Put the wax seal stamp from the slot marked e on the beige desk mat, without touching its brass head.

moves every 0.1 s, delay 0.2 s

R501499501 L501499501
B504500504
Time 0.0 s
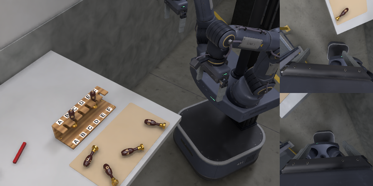C546 R532699548500600500456500590110e564672612 L556703451500600500456500590110e619677484

B514500515
B527501530
R498501499 B540502544
B550502555
B556503562
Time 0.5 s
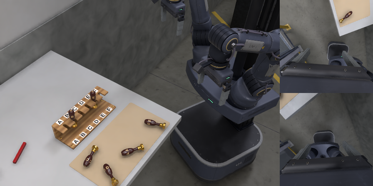C546 R527699538500600500450500587110e557672606 L557702444500600500450500587110e618677481

B561504568
B562504569
B561504568
B556503562
B548502553
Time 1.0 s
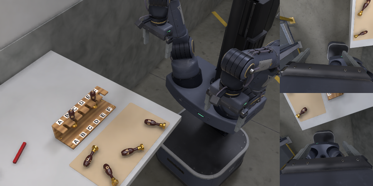C546 R510699494500600500429500571110e519672565 L563703411500600500429500571110e612677462

B535501539
B522501525
B510500511
hold
hold
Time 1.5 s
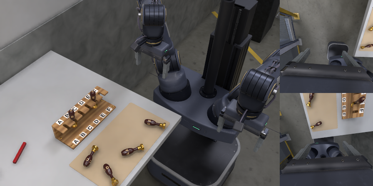C546 R506699472500600500421500561110e506672545 L570702396500600500421500561110e612676454

hold
hold
R489502500500500500482
R477504500500499500464
R464506499
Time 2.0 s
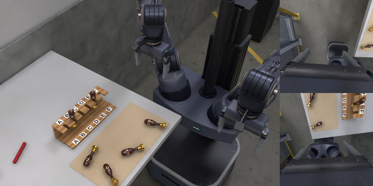C546 R504700472500600500421500561110e505672544 L570703396500600500421500561110e612677453

R455508499500499500460
R452509499500499500460
R452509499500499500460
R451509498499500501470
R451511498499500501500
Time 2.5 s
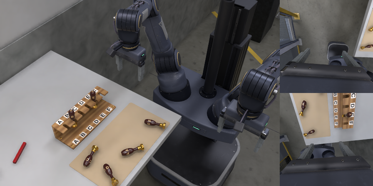C546 R481704471501600501420500559071e501674541 L570702396500600500421500561110e612677453

R452513498500499500500
R454515498
R459518498500499501500
R465521499
R477520500
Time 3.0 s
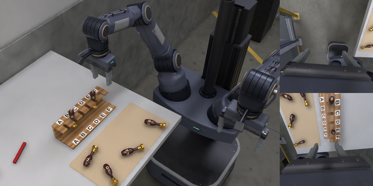C546 R458711469501600500419501559056e494678534 L570703396500600500421500561110e612677454

R489516501
R497508501
hold
R501499500500499500500
hold
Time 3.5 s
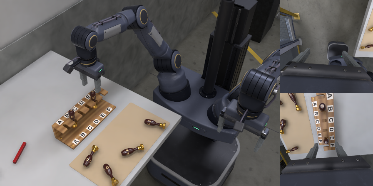C546 R449719469500600500419500558056e490680533 L570702396500600500421500561110e612677454

hold
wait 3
R501499502
hold
hold
hold
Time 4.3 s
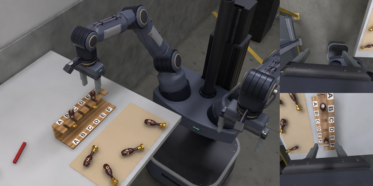C546 R449719469500600500418500558056e490680533 L570702396500600500421500561110e612677454

R500510500
R500521500499501500500
R500526500
R501525501
R501522501
R500515501
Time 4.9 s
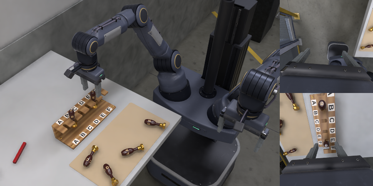C546 R449728469500600500419500558056e490680535 L570702396500600500421500561110e612677454

R500507500
hold
hold
R501499501500500500460
R501499501500500500460
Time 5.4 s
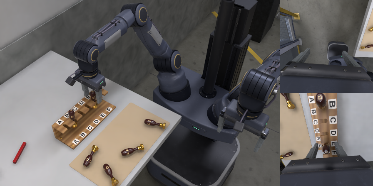C546 R449733469500600500419500558056e490680536 L570702396500600500421500561110e612677454

R501499501500500500460
hold
R500500501500500500460
R500500501500500500468
hold
hold
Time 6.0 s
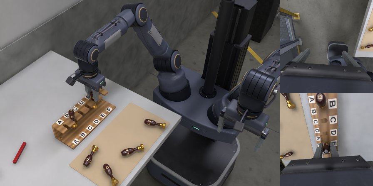C546 R449733469501600500419500558023e490680536 L570702396500600500421500561110e612677454

R501499500
R502497499
R506496497
R512496493
R518498489
R519499487 L501499501
R518499488
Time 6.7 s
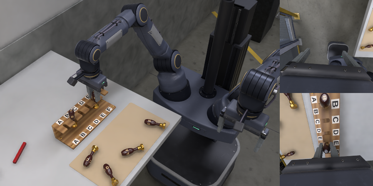C546 R452732467500600500419500558022e491680535 L570702396500600500421500561110e612677454

R511499494
hold
hold
R500499501
R502499500
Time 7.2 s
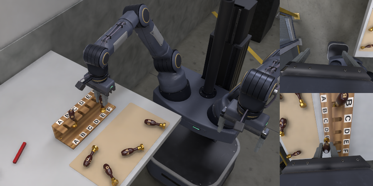C546 R459732462500600500419500558022e492679533 L570702396500600500421500561110e612677454

R509499495500499501500
R518499488
R528499481
R534501476
R534506476
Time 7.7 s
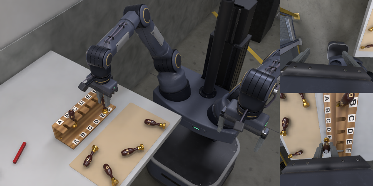C546 R462732460500600500418500558022e493679532 L570702396500600500421500561110e612677454

R532512478
R521518487
R509520495
R502516500
R500510501
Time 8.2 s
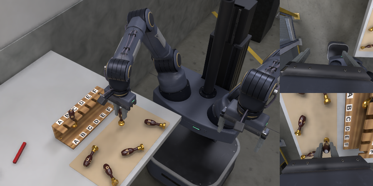C546 R478738448499600500418499558022e496680524 L570702396500600500421500561110e612677454

hold
hold
R500501501
hold
R500501501500500500533
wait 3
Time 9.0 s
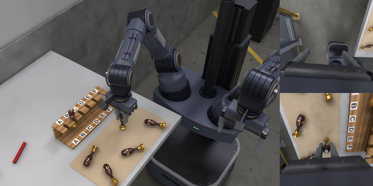C546 R478742448500600500418500558022e496680524 L570702396500600500421500561110e612677454

hold
hold
R500497501
R500490501
R500481501
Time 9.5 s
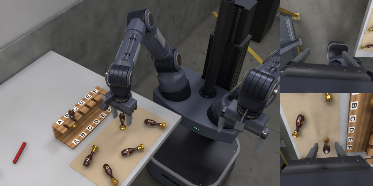C546 R478742448500600500418500558055e496680524 L570702396500600500421500561110e612677454

R501470501
R501462501
R501459501
R500461501
R500468501
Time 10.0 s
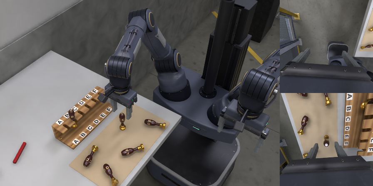C546 R478728448500600500418500558055e498680523 L570702396500600500421500561110e612677454

R500478501
R500489501
hold
hold
hold
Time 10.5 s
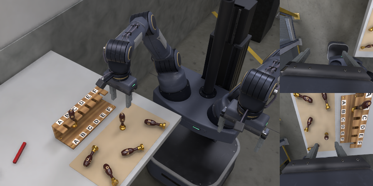C546 R478716448500600500418500558055e499681520 L570702396500600500421500561110e612677454

hold
hold
hold
hold
hold
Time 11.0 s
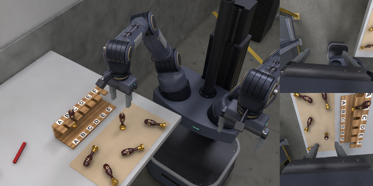C546 R478716448500600500418500558055e499681520 L570702396500600500421500561110e612677454

hold
hold
hold
hold
hold
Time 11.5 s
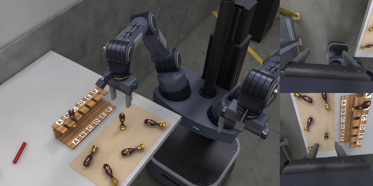C546 R478716448500600500418500558055e499681520 L570702396500600500421500561110e612677454

done
